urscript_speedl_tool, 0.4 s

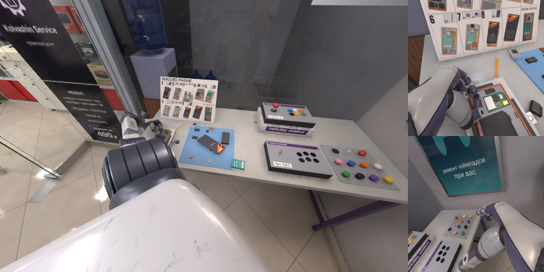R 475 255 65, 18 57 80, 98 -7 -18, 96, tips 15 -12 123, 21 106 124, 4 106 125, -13 107 122, -28 104 102. L -289 646 669, 56 81 -17, -19 -8 -98, 5, tips 18 -32 107, 18 -60 108, 7 -44 64, -10 -43 57, -21 -41 52. Base. Head 57 46. Camera 672, 0 72 69, 100 0 0

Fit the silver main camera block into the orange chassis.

speedl(in_tool([0.000, 0.000, 0.000, 0.00, 0.00, 0.00]), a=5) # right
rq_move(0) # right
set_thumb([0.000, 0.000, 0.000]) # right
set_index([0.000, 0.000, 0.000]) # right
set_middle([0.000, 0.000, 0.000]) # right
set_ring([0.000, 0.000, 0.000]) # right
set_little([0.000, 0.000, 0.000]) # right
speedl(in_tool([-0.004, -0.004, -0.004, 0.00, 0.00, 0.00]), a=5) # left
rq_move(255) # left
set_thumb([0.000, 0.000, 0.000]) # left
set_index([-0.002, -0.003, 0.001]) # left
set_middle([0.000, 0.000, 0.000]) # left
set_ring([0.000, 0.000, 0.000]) # left
set_little([0.000, 0.000, 0.000]) # left
set_base([0.000, 0.000, 0.000])
set_head([0.00, 0.00])
